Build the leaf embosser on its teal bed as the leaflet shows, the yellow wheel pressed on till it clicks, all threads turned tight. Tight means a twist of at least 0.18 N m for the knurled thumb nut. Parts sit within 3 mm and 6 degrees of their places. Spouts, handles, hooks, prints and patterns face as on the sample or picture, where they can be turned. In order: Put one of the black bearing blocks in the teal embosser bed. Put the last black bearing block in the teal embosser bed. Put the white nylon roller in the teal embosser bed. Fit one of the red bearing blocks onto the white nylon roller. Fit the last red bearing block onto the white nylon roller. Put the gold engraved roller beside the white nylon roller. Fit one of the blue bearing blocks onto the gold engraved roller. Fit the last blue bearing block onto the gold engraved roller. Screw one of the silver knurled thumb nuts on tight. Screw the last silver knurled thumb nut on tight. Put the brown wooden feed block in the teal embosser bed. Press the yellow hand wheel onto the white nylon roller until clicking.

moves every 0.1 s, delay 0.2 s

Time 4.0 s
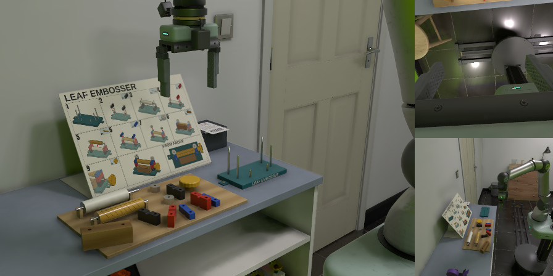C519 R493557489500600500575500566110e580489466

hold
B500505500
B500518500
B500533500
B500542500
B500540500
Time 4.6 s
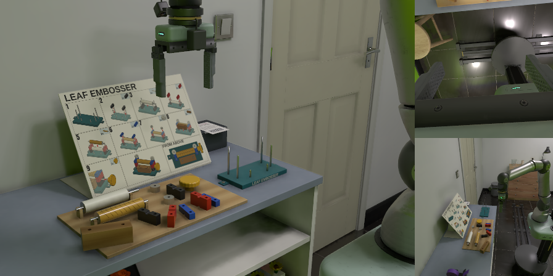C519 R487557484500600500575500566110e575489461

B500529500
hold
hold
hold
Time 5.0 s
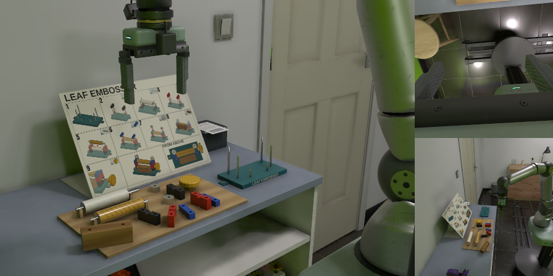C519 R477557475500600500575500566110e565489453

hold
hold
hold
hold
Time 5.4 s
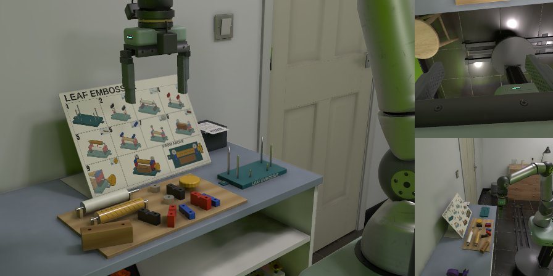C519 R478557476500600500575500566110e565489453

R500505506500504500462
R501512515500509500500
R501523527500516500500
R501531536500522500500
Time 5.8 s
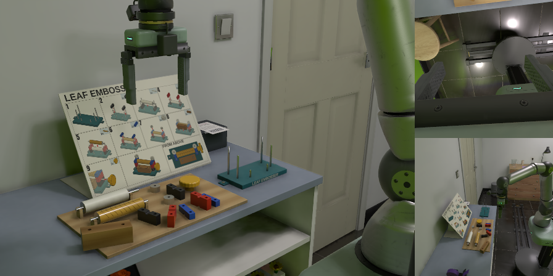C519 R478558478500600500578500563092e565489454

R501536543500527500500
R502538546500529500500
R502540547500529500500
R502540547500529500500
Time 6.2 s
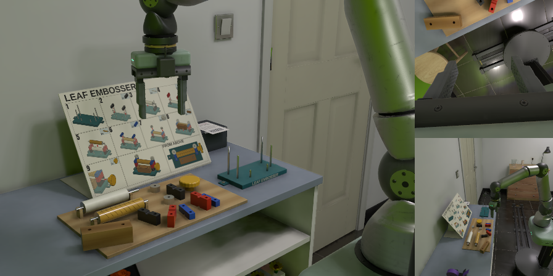C519 R479574497500600500596500526072e559493462

R502539547501529501500
R502539547501529501500
R502539547500529500500
R502540547500529500500
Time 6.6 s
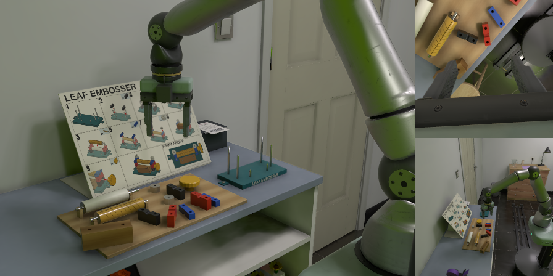C519 R479590515500600500599500487072e552498469

R502539544501527500500
R501538540501524500500
R501538533500521501500
R501536526500516501500
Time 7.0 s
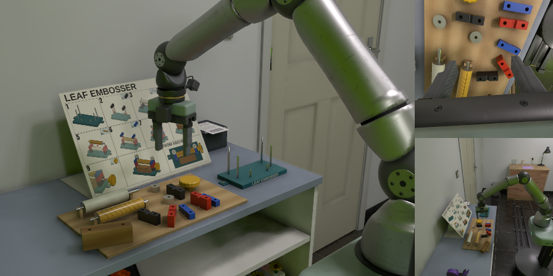C519 R480608536501600500584499446072e543508481

R501532516501510500500
R500530509501506500500
R500523504
R500517501
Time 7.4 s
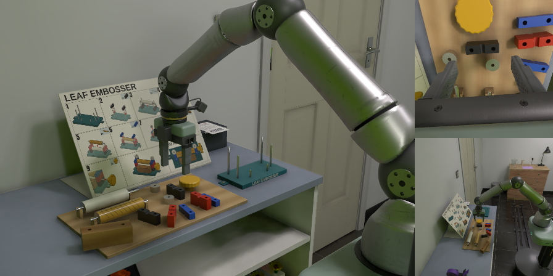C519 R481624545500600500571500429072e536518489

R500509499
hold
hold
hold
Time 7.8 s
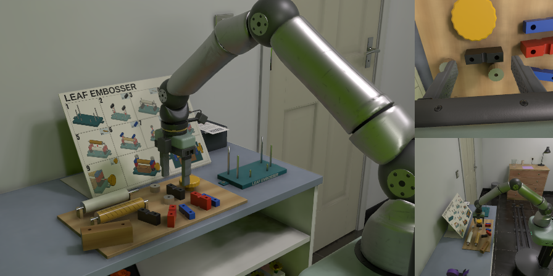C519 R481630546500600500570500428072e534522491

hold
R500508500
R499517499
R499520499
R500517500
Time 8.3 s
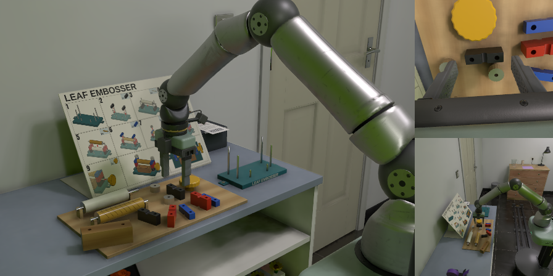C519 R481631546500600500570500428072e533523492

R500509500
R500503500
hold
hold
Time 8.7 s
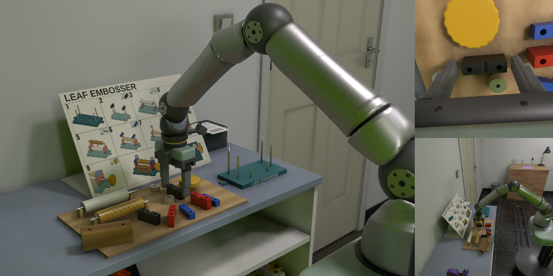C519 R481638546500600500570500428072e532526493

R501500500500500500460
R501500500500500500460
R500500500500500500460
R500500500500500500490
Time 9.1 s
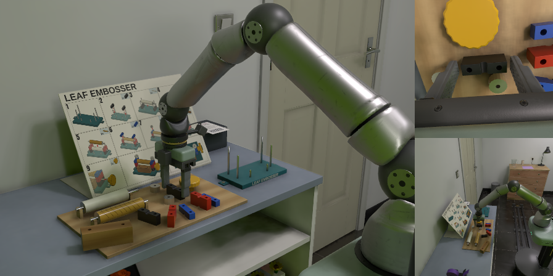C519 R481638546500600500570500428057e532526493

R500498500500500500490
R500491500500500500490
R500481500
R503467503
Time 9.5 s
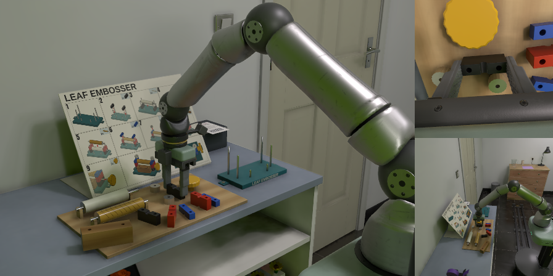C519 R481637546500600500570500428057e532526493

R509457507
R521457517500501500500
R533463526
R542470533499502500500e527488511
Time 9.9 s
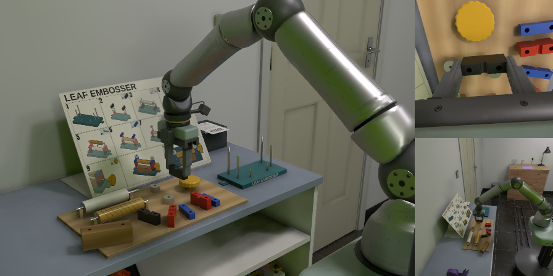C519 R485620550500600501569501428057e538517490

R545476536e527493514
R545482537500501500500
R544485535500502499500
R539489530
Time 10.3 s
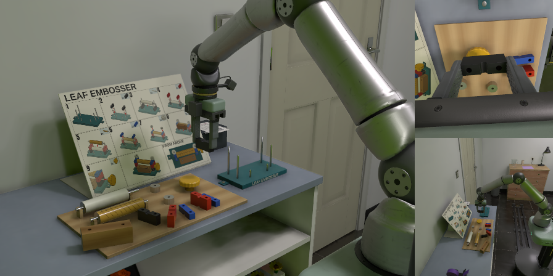C519 R502609563500600500568500427057e547514494

R531497524500501500500
R520504517
R512510510
R505512504
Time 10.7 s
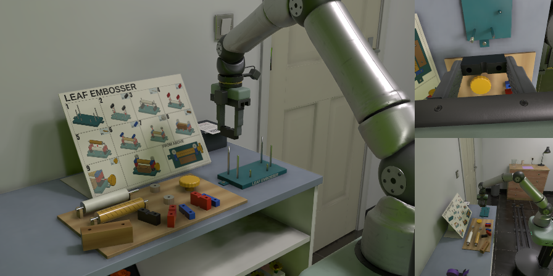C519 R518606576500600500566500425057e554514499

R501511501
R499510500
R500509499
R500506499
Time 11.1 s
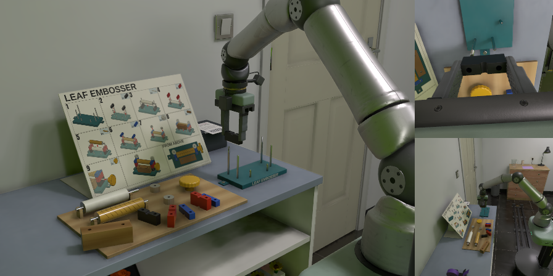C519 R520611577500600500566500425057e555516502

R500502500
hold
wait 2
R500502500
R500504501
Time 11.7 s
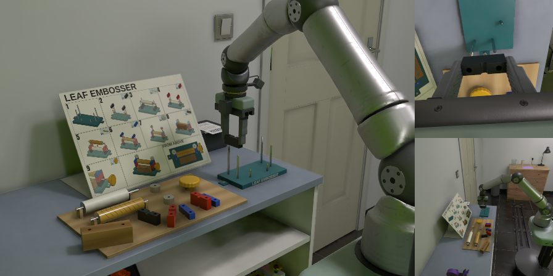C519 R520613577500600500567500425057e555517503

R500505501
R501504500
R501504500
R500505500
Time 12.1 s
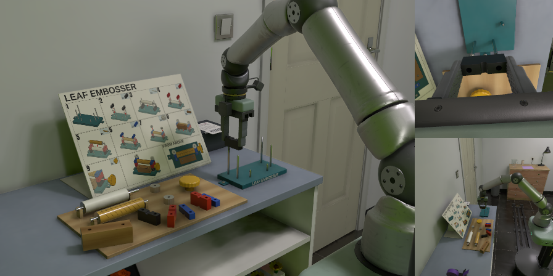C519 R520615578500600500567500425057e554518503

R499505500
R500505500
R500505500
R500505500
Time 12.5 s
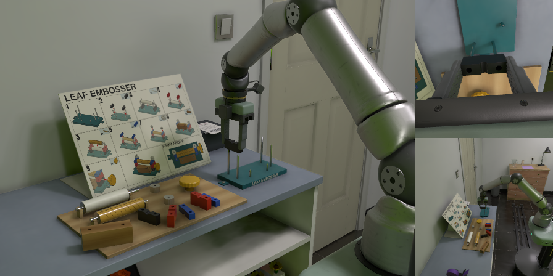C519 R520617577500600500566500425057e554518504

R500505500
R500505500
R500505500
R500504500
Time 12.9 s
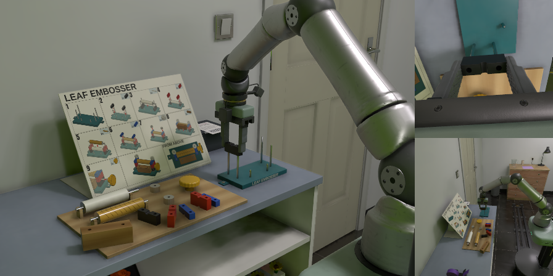C519 R520620578500600500567500425057e554519504

R500502500
R500501500
hold
hold
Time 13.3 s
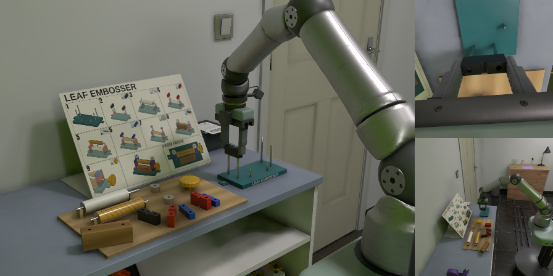C519 R520621577500600500567500425057e553520505

R500508500
R499519499
R499529499500501500500
R500532500
R500526500
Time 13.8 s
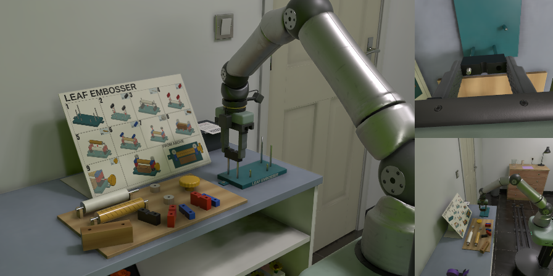C519 R520625577500600500566500425057e553522506

R500518500
R500508500
hold
hold
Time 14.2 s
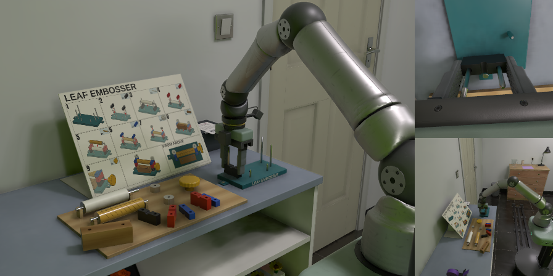C519 R520636577500600500566500425057e551527509

R500500500500500500510
hold
R500499500
R500492500
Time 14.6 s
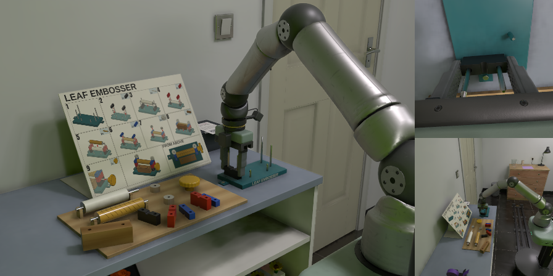C519 R520637577500600500566500425067e551527509

R500482500
R500469500
R499459499
R496461494500499500500
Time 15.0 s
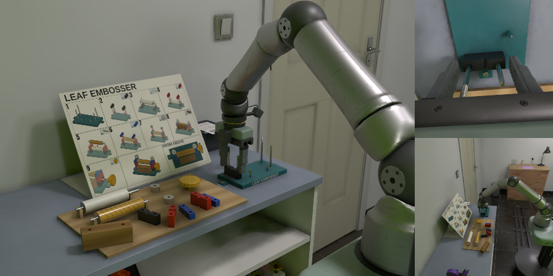C519 R520633577500600500566500425067e551525508

R490469487500498500500
R480480475500497500500
R470490462500496500500e494484479
R464499455500495500500
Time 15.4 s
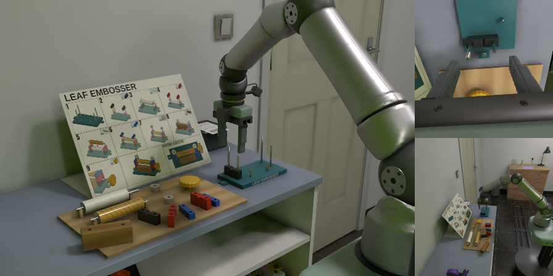C519 R518617575500600500567500426067e553517502

R463503453500495500500
R462505452499495499500
R462505452499495500500
R462506453500494500500
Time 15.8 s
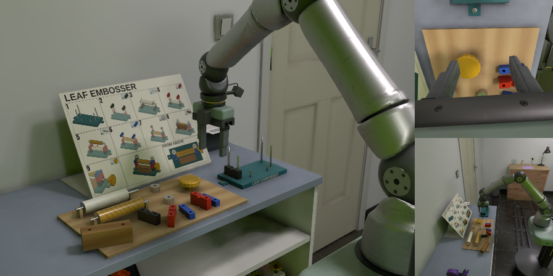C519 R503615556500600500572501431067e549511492

R463506452500494500500
R462506452500495500500
R463505454500495500500
R466507457500495500500
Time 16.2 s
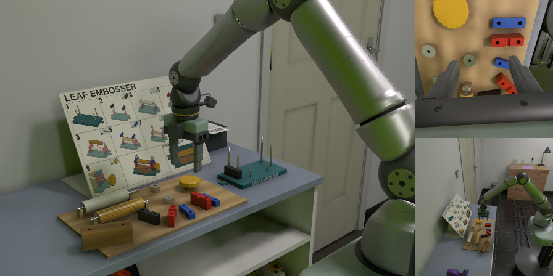C519 R486618534500600500578500437067e542509482

R470510462500496500500
R477515470500497500500
R483519479500497500500
R491518489
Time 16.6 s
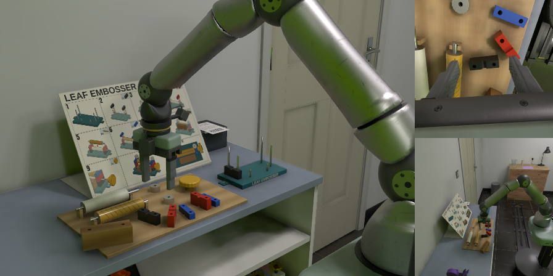C519 R471621515500600500582500443067e534511475

R497515496
R500509500
hold
hold
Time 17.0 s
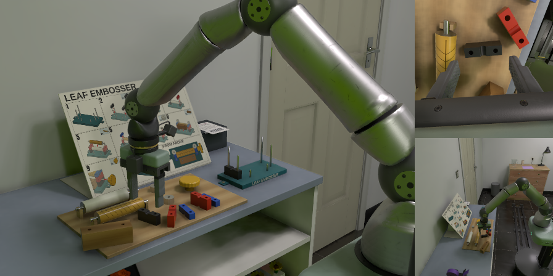C519 R466628509501600501584500445067e529515473

hold
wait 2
R501500501
hold
hold
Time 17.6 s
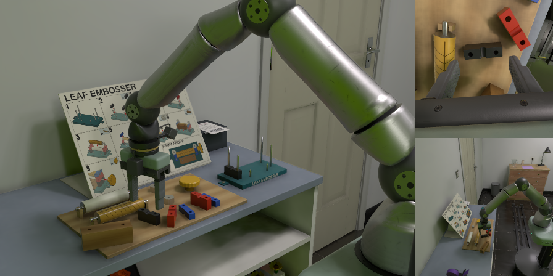C519 R467629509500600500584500445067e529515474

hold
R500500500500500500497
hold
R500504500
R500511501e498506507
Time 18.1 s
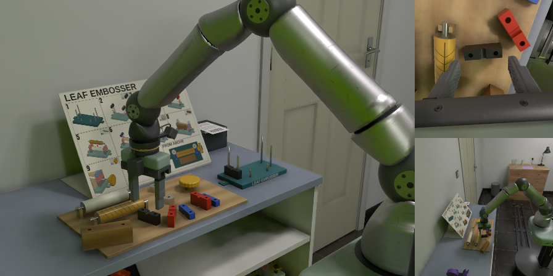C519 R467629509500600500584500445064e529515474

R499516501e497508508
R500517500e495508505
R500512499e495506503
R500505500e498502501
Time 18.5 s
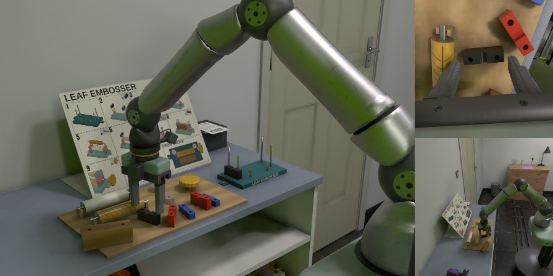C519 R467633510500600500584500445064e528517476

hold
hold
hold
R500500500499500500460
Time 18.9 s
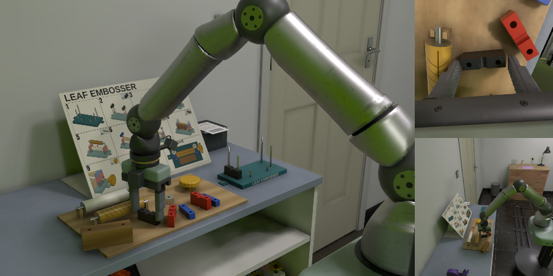C519 R467637509500600500584500445064e527519477

R500500500499500500460
R500500501500500500460
R500500500500500500490
R500495500500500500490
R500487500500500500490
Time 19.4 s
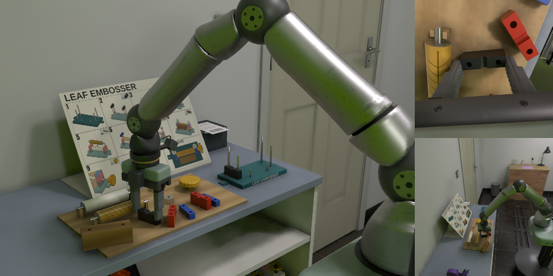C519 R467637509500600500584500445057e527519477

R501474501
R502461503
R509457511500501500500
R520462523500502500500
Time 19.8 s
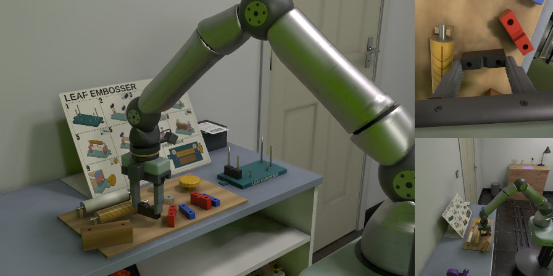C519 R467628510500600500584500445057e531514475

R530473534500503500500
R537482542500504500500
R541489546500504500500
R542492548500504500500
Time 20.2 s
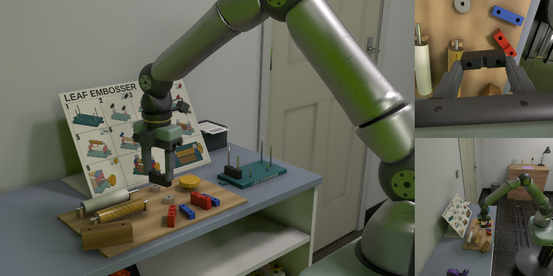C519 R475614519500600500582500443057e539508476

R542493548500504499500
R542493548500504499500
R542494549500504500500
R542494548500504500500
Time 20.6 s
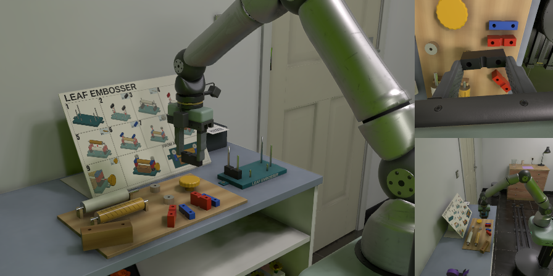C519 R496609543500600500578499437057e549507485

R543493548501504500500
R543493548501504500500
R542493548500504500500
R541493548500505500500
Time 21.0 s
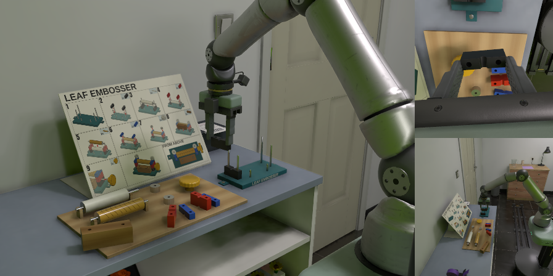C519 R515606565500600500574500432057e555510495

R541494547501504500500
R539496545501504500500
R535499539500504500500
R529502533500503500500
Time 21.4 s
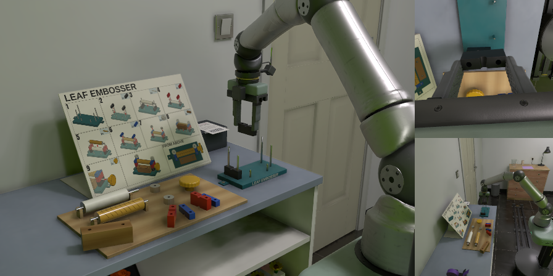C519 R531604583500600500570500428057e560515503

R521506524
R512511515501501499500
R506513507
R502512502500500500500
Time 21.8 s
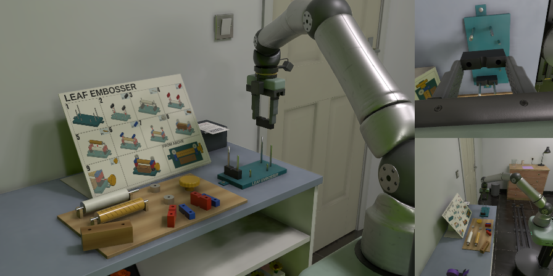C519 R544605598500600500566500425057e565523513

R500510500
R499510500
R499508500
hold
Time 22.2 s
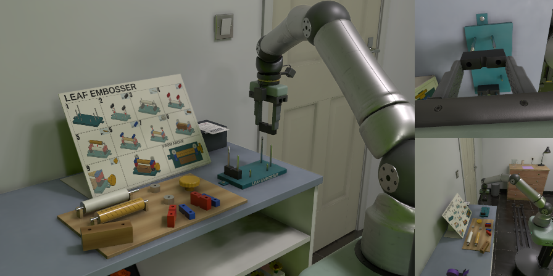C519 R546610600500600500566500425057e565526515

hold
hold
R500501499
R500503499
R500505499e504501502
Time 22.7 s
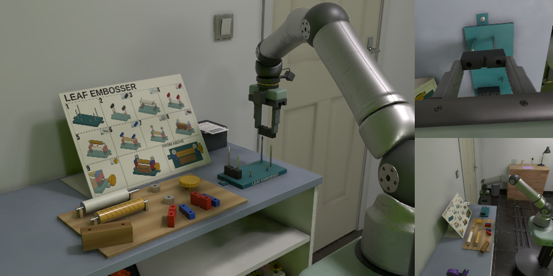C519 R545612600500600500566500425057e564527516

R500506500e504501502
R501505500
R500505500
R500506500
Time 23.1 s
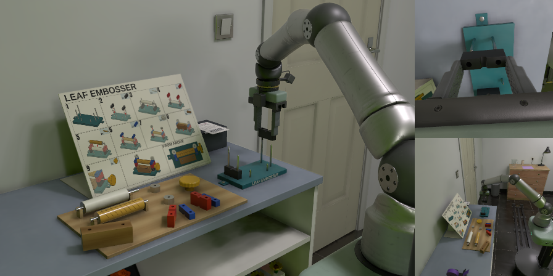C519 R545614600500600500566500425057e565527516

R500506500
R500505500
R500505500
R500506500
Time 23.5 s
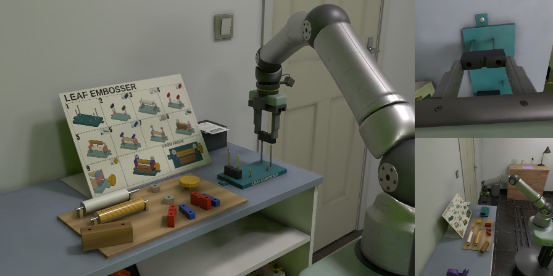C519 R545617600500600500566500425057e565528517

R501506500
R501504500
hold
hold
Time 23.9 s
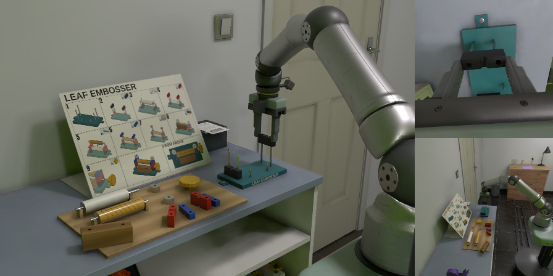C519 R545619600500600500566500425057e565529517

R500509500
R500519500
R500528501
R500532501
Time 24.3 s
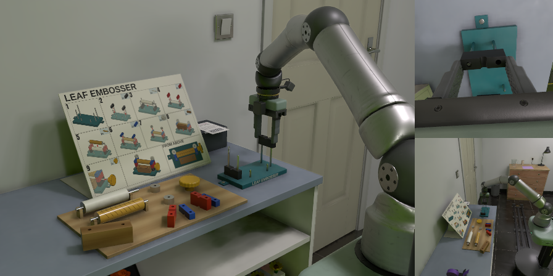C519 R546621600500600500566500425057e565530518

R501527500
R501517500
R500507500
R500503500
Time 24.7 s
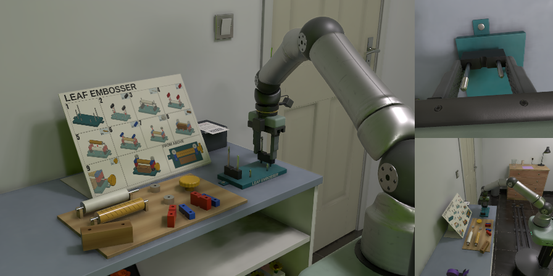C519 R545634600500600500566500425057e564535521

hold
hold
R501500500500500500510
hold
